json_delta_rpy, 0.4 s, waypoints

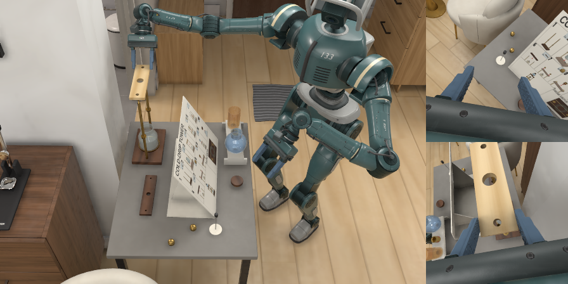R 616 -427 395, 41 52 -75, 78 -62 0, 57. L 529 200 327, 64 -5 -77, -9 -100 0, 74. Base. Camera 1233 812 1450, -42 -53 -74, -80 61 2

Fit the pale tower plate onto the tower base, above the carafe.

{"right": {"position": {"x": -1.8, "y": 1.0, "z": -158.6}, "rotation": {"roll": 0.5, "pitch": -0.8, "yaw": -0.7}, "grip": 0.43}, "left": {"position": {"x": 0.2, "y": 0.1, "z": -0.1}}, "base": {"forward": 0.1, "left": 0.2, "turn_left": 0.0}}
